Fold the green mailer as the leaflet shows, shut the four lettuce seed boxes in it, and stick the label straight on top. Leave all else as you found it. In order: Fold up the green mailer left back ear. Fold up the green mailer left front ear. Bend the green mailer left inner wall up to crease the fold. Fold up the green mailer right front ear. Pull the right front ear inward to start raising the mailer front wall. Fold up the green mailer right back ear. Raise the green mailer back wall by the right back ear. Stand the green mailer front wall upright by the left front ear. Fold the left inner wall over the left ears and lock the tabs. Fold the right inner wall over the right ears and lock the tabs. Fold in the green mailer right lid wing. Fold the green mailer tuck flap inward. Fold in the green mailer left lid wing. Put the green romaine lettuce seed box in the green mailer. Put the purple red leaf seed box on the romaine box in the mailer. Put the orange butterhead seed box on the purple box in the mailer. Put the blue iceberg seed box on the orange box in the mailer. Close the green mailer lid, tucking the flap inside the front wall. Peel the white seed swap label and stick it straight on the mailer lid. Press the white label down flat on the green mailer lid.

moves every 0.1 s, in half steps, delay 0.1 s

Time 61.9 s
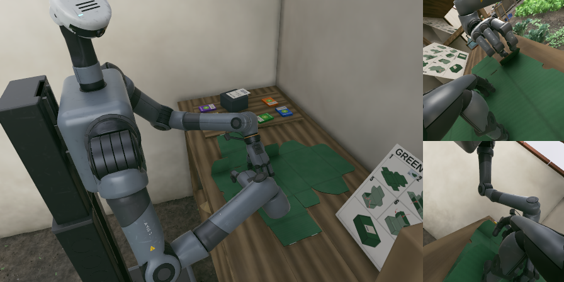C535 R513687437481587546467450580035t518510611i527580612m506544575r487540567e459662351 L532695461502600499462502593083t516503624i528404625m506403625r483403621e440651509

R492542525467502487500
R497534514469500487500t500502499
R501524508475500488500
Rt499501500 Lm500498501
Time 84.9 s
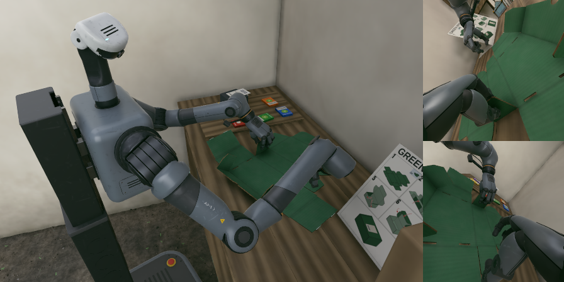C535 R577682445498598519493481598033t517513610i527580612m506544575r487540567e508661371 L543688502520597515428504570000t516464623i524451624m506447624r487444621e431659522

L496500524500516498500
L504500520498520500500
L509500515500520500500t504482494i499513495m500502499
L509500513500518500500
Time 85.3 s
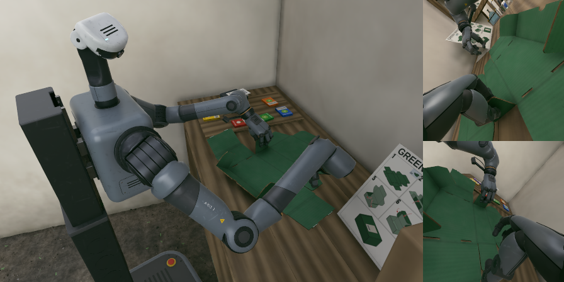C535 R577682445498598519493481598033t517513610i527580612m506544575r487540567e508661371 L544688506523597512438505579000t517464623i524450625m506448624r487445620e433656524

L507500511500516500500
L507500509500514500500
L505500506
hold
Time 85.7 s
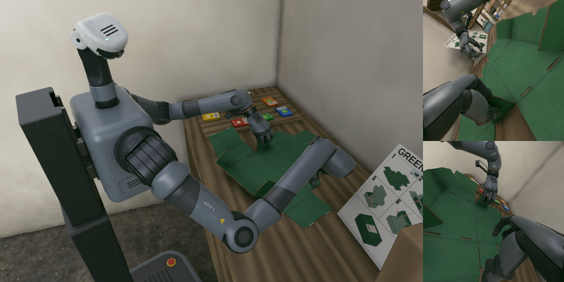C535 R577682445498598519493481598033t517513610i527580612m506544575r487540567e508661371 L545688508524597510446505584000t518464624i524450625m506448624r487446620e435653525

hold
L500500500500506500500
L500500500500512500500
L500500500500516500500
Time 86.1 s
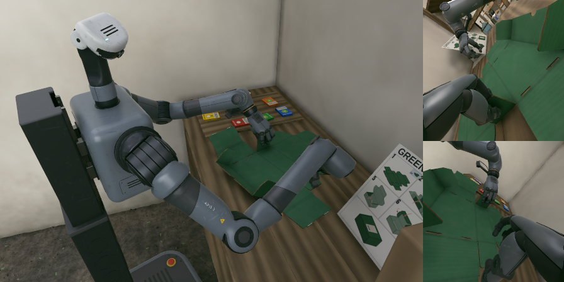C535 R577682445498598519493481598033t517513610i527580612m506544575r487540567e508661371 L545688508524597509449505586000t518464624i524450625m506448624r487446620e436652525

L498500500500518500500t502482493i499514494m500501500r500501500
L498500500500516500500
L500500500500512500500
Lm500503498r500501500
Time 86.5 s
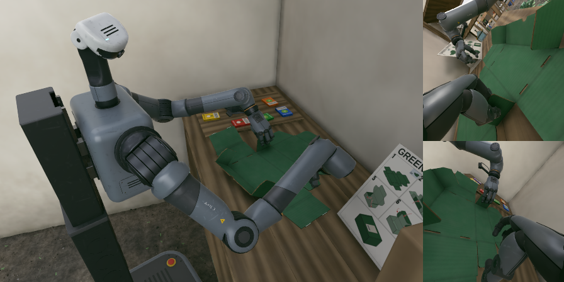C535 R577682445498598519493481598033t517513610i527580612m506544575r487540567e508661371 L545688508525597506459505591000t518463624i524449625m506448624r487446620e438650525

Li499516493
Lt501483494
hold
hold
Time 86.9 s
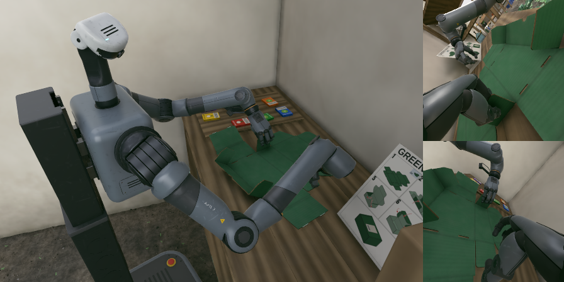C535 R577682445498598519493481598033t517513610i527580612m506544575r487540567e508661371 L545688508525597506460505591000t518464624i524449625m506449623r487447620e439650525

L500500500500506500500
L500500500500510500500
L500500502500512500500m500501500r500501500
L498500500500514500500
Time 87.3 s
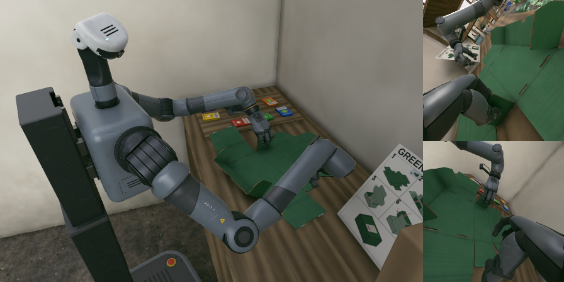C535 R577682445498598519493481598033t517513610i527580612m506544575r487540567e508661371 L545688508525597504465505593000t518464624i524449625m506449623r487447620e440649525

L498500500500512500500
L500500500500510500500
hold
hold
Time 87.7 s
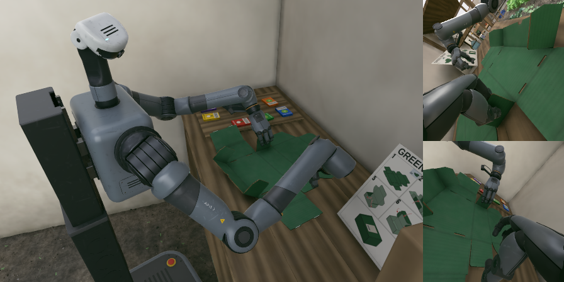C535 R577682445498598519493481598033t517513610i527580612m506544575r487540567e508661371 L545688508526597503471505596000t518464624i524449625m506450623r487448620e442648525

hold
Lt500491497i499508497
Lt501500500i500499500m500501500
Lt500501500m500499500r500499500
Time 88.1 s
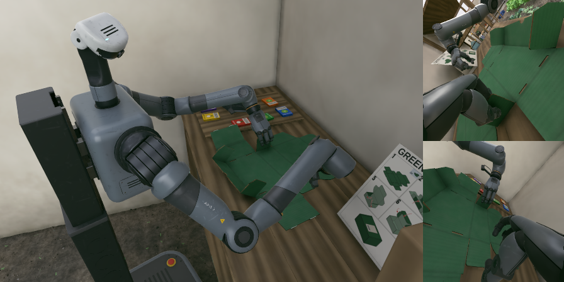C535 R577682445498598519493481598033t517513610i527580612m506544575r487540567e508661371 L545688508526597503471505596000t518465624i524448625m506449624r487448620e442648525

Lt500501500i500499500m500498500r500498500
Lt500502500i500498500m500497500r500497500
Lt500503500i500497500m500497500r500496500
Lt499508499i501485500m500490500r499491500
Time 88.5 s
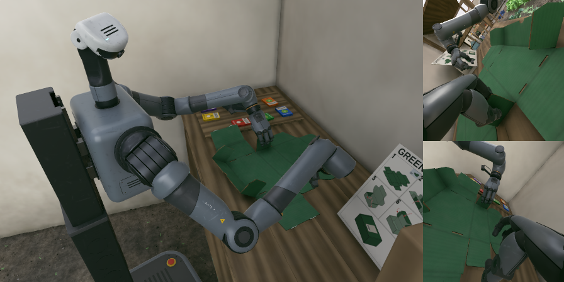C535 R577682445498598519493481598033t517513610i527580612m506544575r487540567e508661371 L545688508525597503472505596005t518467624i524446625m506447623r487445620e442648525

Lt499512500i502484500m500485501r499488501
Lt499515500i502483500m500487501r499485501
Lt500517500i502484499m500482501r499483501
Lt500517499i502484499m500481500r498481500
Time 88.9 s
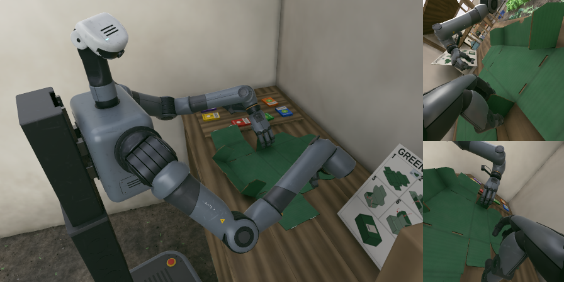C535 R577682445498598519493481598033t517513610i527580612m506544575r487540567e508661371 L545688508525597503472505596040t517483624i526425625m506429625r485428621e442648525

Lt500518500i502483500m500480500r499486501
Lt500517500i502484500m500482500r498483500
Lt500510500m500488500r499487499
Lt500503500
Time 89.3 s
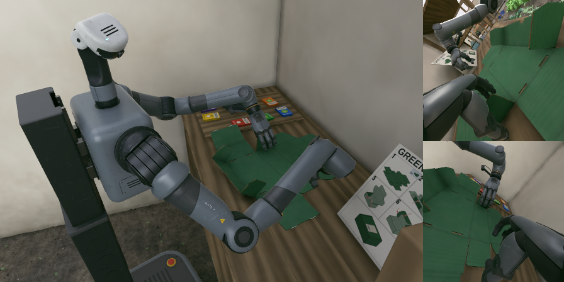C535 R577682445498598519493481598033t517513610i527580612m506544575r487540567e508661371 L545688508526597503472505596080t517503624i528406625m506407625r483409622e442648525

Lt500499500
Lr500499500
hold
L498490500
L498470500
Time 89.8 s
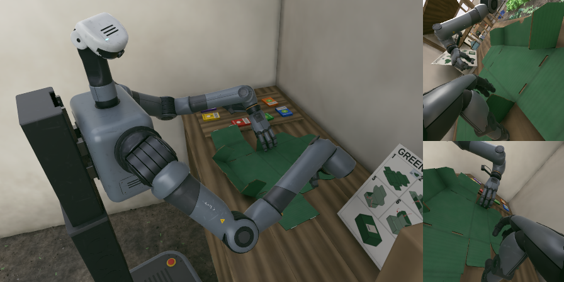C535 R577682445498598519493481598033t517513610i527580612m506544575r487540567e508661371 L545688508525597503472505596083t517503624i528404625m506404625r483403621e441648525

L498442498
L495412490500498502500
R504518504500498500500 L485416469499494508500
R513548511500494498500 L466450435496486518500
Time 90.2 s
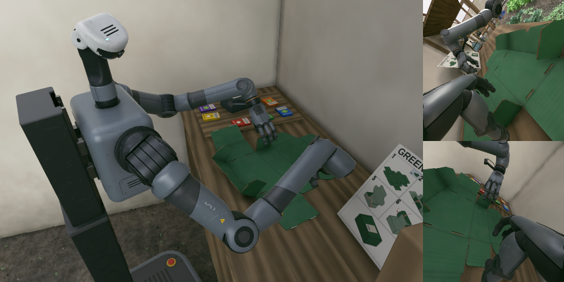C535 R577683445498598519493481598033t517513610i527580612m506544575r487540567e508661372 L544673507525597503470505595083t517503624i528404625m506404625r483403621e442644527

R515564515498494498500 L452482410492480527500
R509560511496496498500 L449500402490478527500
R501546506494498499500 L455520406492482523500
R498534504494500499500 L468548413495488516500
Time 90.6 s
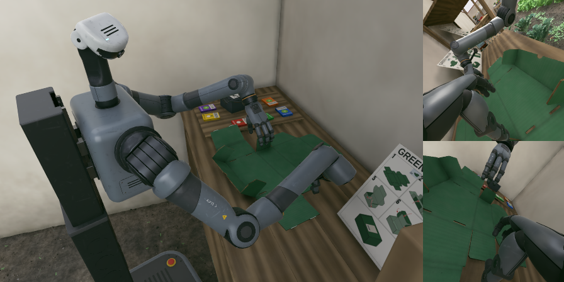C535 R579695448498599516489484598033t517513610i527580612m506544575r487540567e509661376 L534670488507600500456503590083t517503624i528404625m506404625r483403621e439650525

R498522502 L481568427497494510500
L493582450
L499580472
R500504500t500500501 L501566490
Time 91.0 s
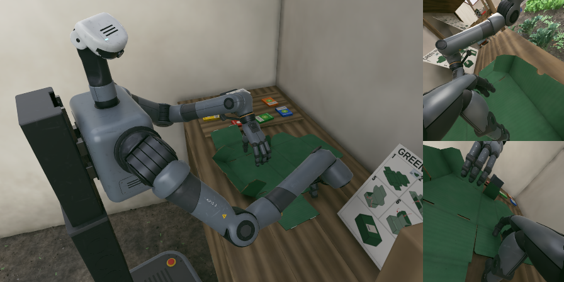C535 R579699448499599514489486598032t517513609i527580612m506544575r487540567e508661376 L530685474500600499453501588083t517503624i528404625m506404625r483403621e437656520

L500550500
L500538500
L500524500
Rt500499501
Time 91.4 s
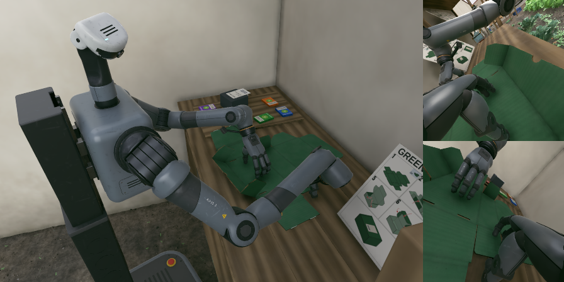C535 R579699448499599514489486598032t517513610i527580612m506544575r487540567e508661376 L530695473501600498453502588083t517503624i528404625m506404624r483403621e436659518

L500508502
Rt500499502
hold
R496506502500502500500 L500510502m500498500
R486508505500504500500t500499501 L500514502
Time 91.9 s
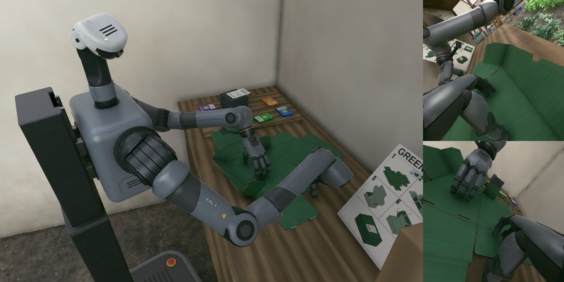C535 R579698448499599514489486598032t517513610i527580612m506544575r487540567e508661376 L530695473501600498453502588083t517503624i528404625m506404624r483403621e436659518

R483508510500504502500 L500516502m500498501
R485508513t501499501 L500516504
R491506513 Lm500497501
R495506511t502500501 Lt500498500
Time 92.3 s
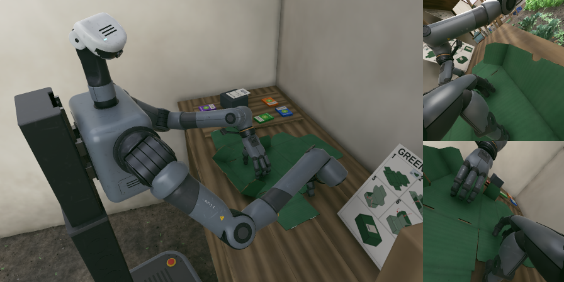C535 R576698449499599513491487599034t515511611i527580612m506544575r487540567e507663375 L530695473501600499453502588083t517504623i528404625m506405624r483403621e436659518

R497506508t503501500 Lm500496501
R497506508t504502500
R497506508 Lm500495501
Rt505503499 Lt500497501
hold
R497504506506500501500t506504499 Lt500496501m500494501
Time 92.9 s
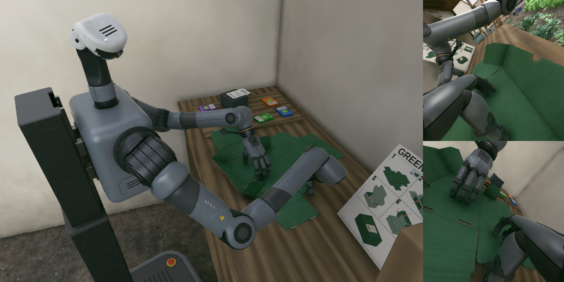C535 R576698450499599513491487599035t515510611i527580612m506544575r487540567e507663376 L530695473502600498453502588084t517504623i528404625m506405624r483403621e436659518

R497498506516500503500t506504499
R496494504526502504500
R496490502530502503500t506505498 Lm500493501
R494486501535500505500 Lt499496501
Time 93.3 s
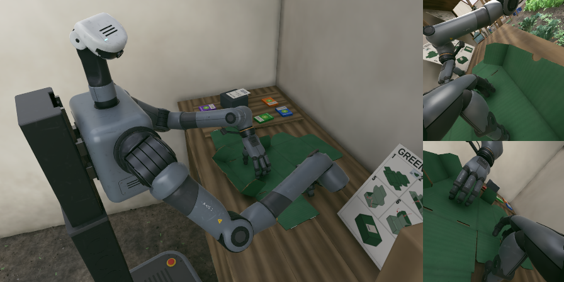C535 R576697450499597526491474596035t516511611i527580612m506544575r487540567e505664375 L530695473501600498453502588084t517504624i528404625m506405625r483403621e436659518

R494482501541500504500 Lt499495501
R494478501543500506500t505505498
R494474503541500506500 Lt499495500m500493500
R492472505537500505500
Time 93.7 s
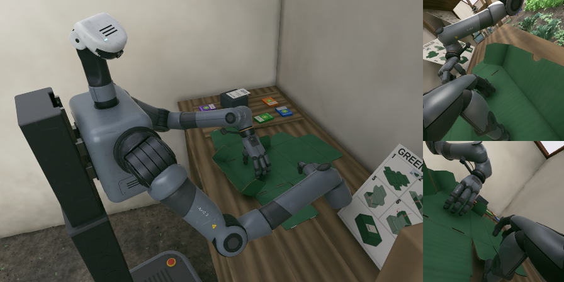C535 R576691449496584554492445583032t518514609i527580612m506544575r487540567e501667374 L530695473502600498453502588084t517504624i528404625m506404625r483403621e436659518

R491470509532500503500
R489470515530500503500t504502500
R488470519526500504500t504501501 Lt498495501
R486474523522500504500t502500502
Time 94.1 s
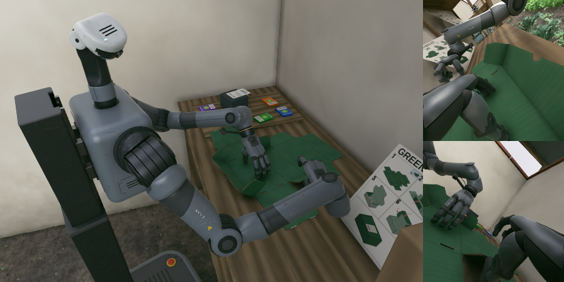C535 R573683452494570571493429570030t521515609i527580612m506544575r487540567e498670376 L530695474501600498453502588084t517503623i528404625m506403624r483403621e436659518

R486476525516502503500
R487482529508502501500t499499501
R487490533504500502500
R489498535496500500500t498499500
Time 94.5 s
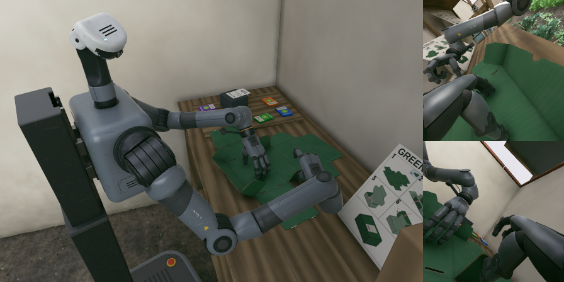C535 R570679459494564576494423564032t520514610i527580612m506544575r487540567e495672379 L530695474501600499452502588083t517503624i528404625m506402624r483403621e436659518

R487506537484500499500 Lm500495501
R486516545472500499500t498499501
R487526553466500497500 Lm500495501
R485532558464500497500t499500500
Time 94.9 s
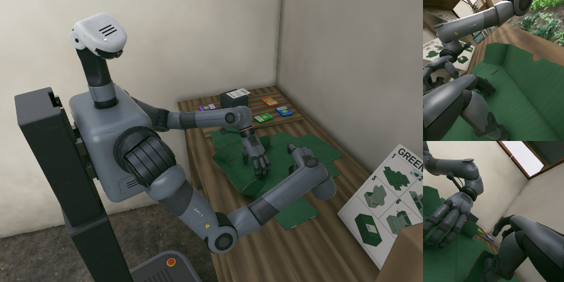C535 R566682467495577563493436577033t518512611i527580612m506544575r487540567e496671380 L530695474502600498452502588083t517503624i528404625m506403625r483403621e436659518

R483542556464500497500t499500500 Lm500496500
R484546548464500497500
R489546535464502497500
R494542525464502497500e514490523
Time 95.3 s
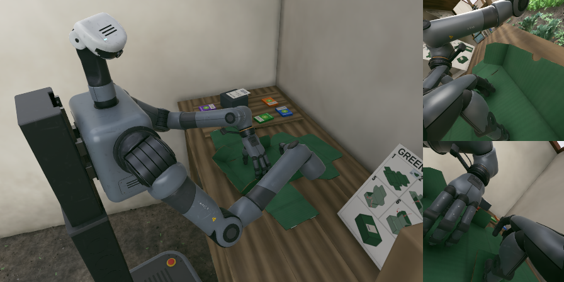C535 R562691476497592540492460591033t517512611i527580612m506544575r487540567e499669383 L530695473501600498452502588084t517503624i528404625m506403624r483403621e436659518

R497536516466500497500
R499524510476500498500
R502514502488500499500
hold
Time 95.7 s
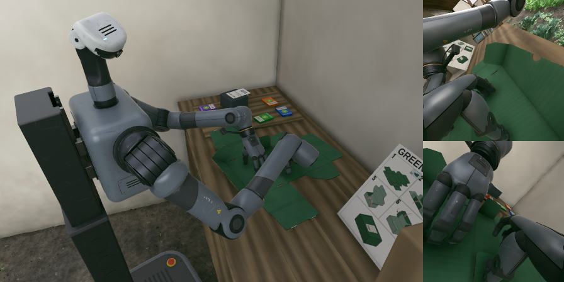C535 R562695478499597522491478597032t517513610i527580612m506544575r487540567e502667387 L530695473501600499452502588084t517503624i528404625m506403624r483403621e436658518

hold
R502510502 Lm500497501
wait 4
Rt500498501
Lt498495500
hold
Rt501498502
hold
Lt498495501
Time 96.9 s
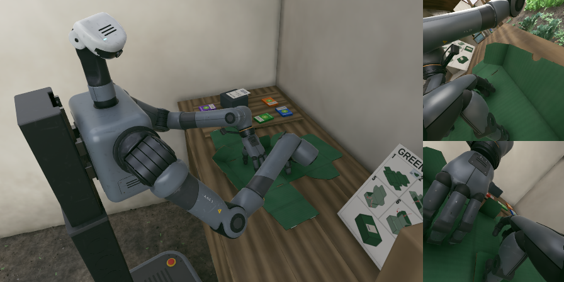C535 R562695478499598522491478597033t517512610i527580612m506544575r487540567e502667387 L530695473502600498452502588084t517503623i528404625m506403625r483403621e436659518

R504500498t501505498i500495497
R503484494t500505498 Lm500498500
R509468485
R518464472t500503499i500495500
R523470462i500499500
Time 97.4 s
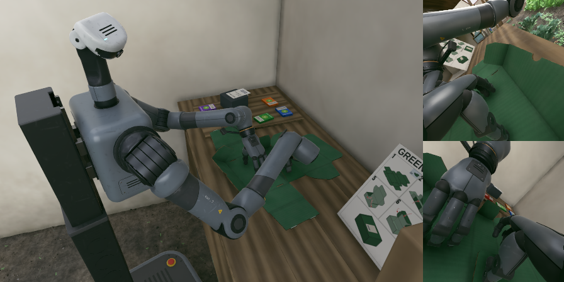C535 R563691476499597522491478597026t517517608i527575609m506544575r487540567e504666385 L530695473501600499452502588083t517503623i528404625m506403624r483403621e436659518

R526480455t501505499i500496499m500500499r500500499 Lt499495501m500498501
R544496460489500495500t501512497i499490496m500500497r500500497
R574516473470502483500t501518495i499484493
R575520485468502481500t499498501i500502502m500500501r500500501
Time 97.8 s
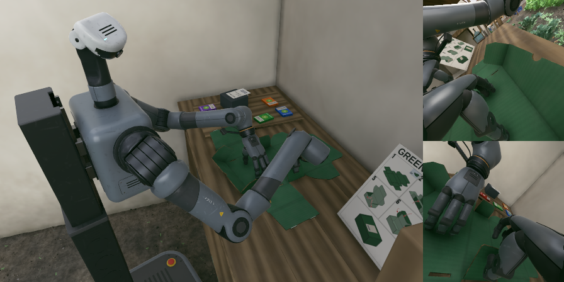C535 R571687466502599517491483598012t518526606i526566606m506544573r487540565e509661383 L530695473501600499452502588083t517503624i528404625m506403624r483403621e436659518

R542514494481502490500t499492502m500500503
hold
hold
Ri500501500
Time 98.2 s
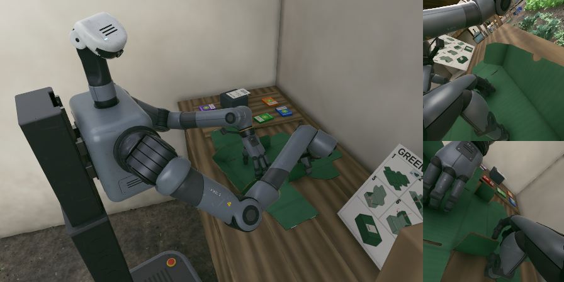C535 R578689465509599505491496600018t517523607i526570609m506544575r487540566e512658385 L530695473501600498453502588083t517503624i528404625m506403625r483403621e436658518

hold
hold
R504504504
R504506504
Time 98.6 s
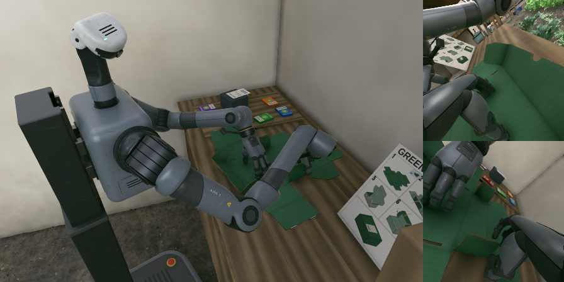C535 R578690465509599505491496600019t517521607i526571609m506544575r487540566e512658385 L530695473501600498453502588083t517503624i528404625m506403625r483403621e436658518

hold
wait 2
Rt500504501i499495500 Lt499495500
hold
Rt500504500i499495500
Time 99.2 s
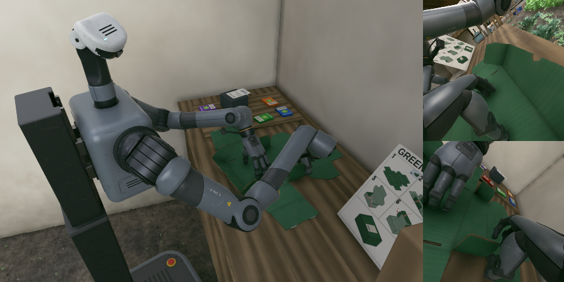C535 R578690465509599505491496600016t517523608i526568609m506544575r487540566e512658385 L530695473501600498453502588083t517503623i528404625m506403624r483403621e436659518

Rt500503500i499495500 Lm500498501
Ri499495500
Rt500502500i499495500
Rt500503500i500495500
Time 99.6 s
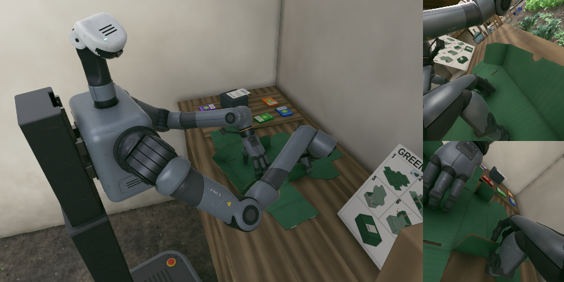C535 R578690465509599505491496600009t517527608i525562609m506544575r487540566e512658385 L530695473502600498453502588084t517503623i528404625m506403625r483403621e436659518

Rt500503500i500495500 Lt499494501
Rt500504500i500495500
Ri500495500
Rt500504500i500494500
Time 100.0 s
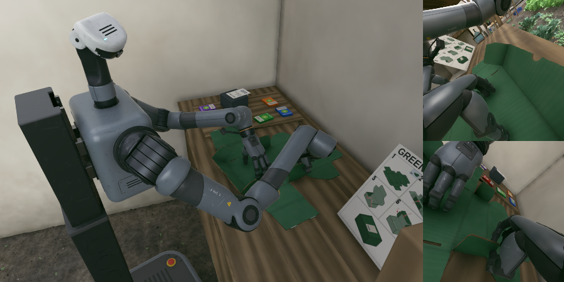C535 R578690465509599505491496600003t517530608i525557609m506544575r487540566e512658385 L530695473502600498453502588084t517503623i528404625m506403625r483403621e436659518

Rt500504500
Rt500505499 Lt499494501
Rt500505499
Rt500501499i500498499
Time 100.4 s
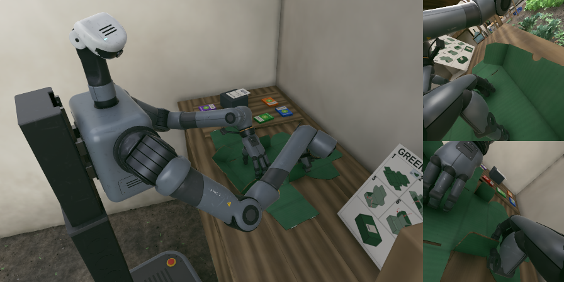C535 R578690465509599505491496600000t517535608i524551609m506544575r487540566e512658385 L530695473501600498453502588083t517503623i528404625m506403625r483403621e436659518

Rt501503498i500495497m500500498r500500499
Rt501507496i499491494m500500497r500500497
Rt501509496m500500497
Rt501510496i499491494m500500497r500500497 Lt499494501
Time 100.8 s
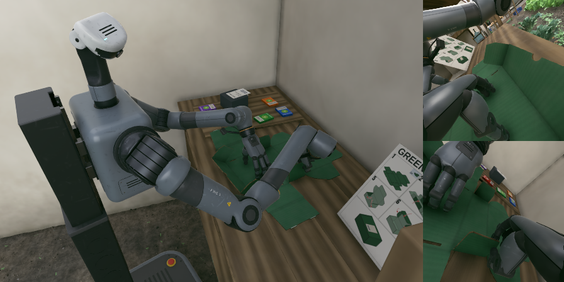C535 R578690465509599505491496600000t517535608i524550609m506544573r487540564e512658385 L530695473501600498453502588083t517503623i528404625m506403625r483403621e436659518

R500496498502500498500m500500497r500500497 Lm500499500
R493482491503500494500m500500497r500500497
R484472483505500491500m500500497r500500497
R478472482505500491500
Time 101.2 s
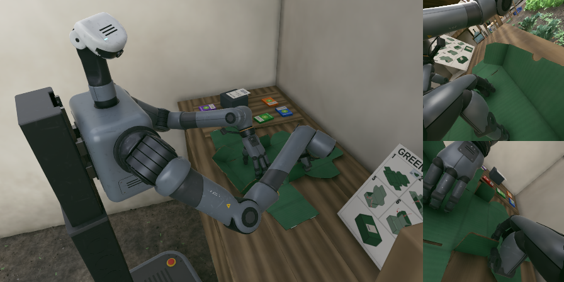C535 R577687464513599506491495599000t516536608i524550609m506544569r487540561e510660381 L530695473501600499453502588084t517504624i528404625m506403624r483403621e436658518

R476476482505500491500t503509495m500500497r500501497
R474482484503500492500 Lm500499501
R470486485503502490500m500500497
R468492485505502489500r500501499
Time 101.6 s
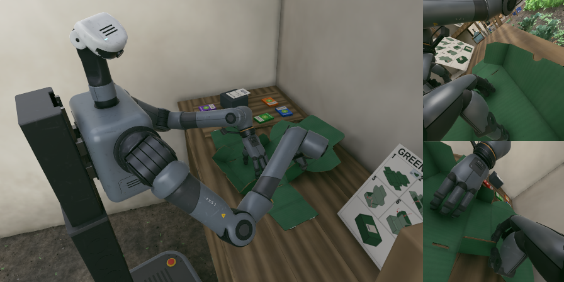C535 R572683461519598510491492599000t516536608i524550609m506544566r487541558e506663376 L530695473501600499453502588084t517503624i528404625m506403624r483403621e436658518

R468500483505500491500 Lt499494501m500500501
R468506481503500492500
R466512481503500492500 Lm500501501
R466516481503500494500
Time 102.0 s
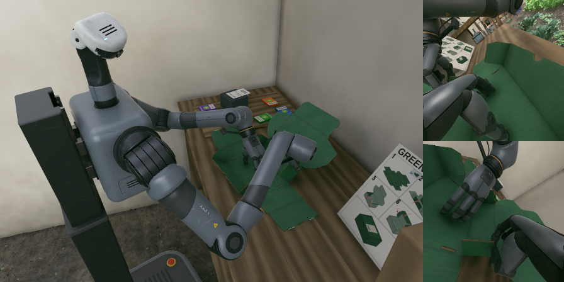C535 R565681457528595514490488599000t515537607i524550609m506544564r487542557e497668368 L530695473501600499453502588083t517503624i528404625m506402624r483403621e436658518

R472518484501500494500 Lm500502501
R485518491
R496518496
Lm500503501
